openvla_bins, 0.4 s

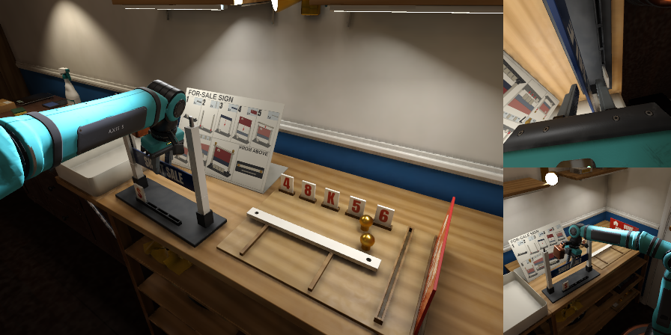R -263 -3 891, -22 71 66, -62 42 -66, 32. Base. Camera 600, -4 -85 -52

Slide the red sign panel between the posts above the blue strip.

124 96 92 130 145 139 75 128 128 128
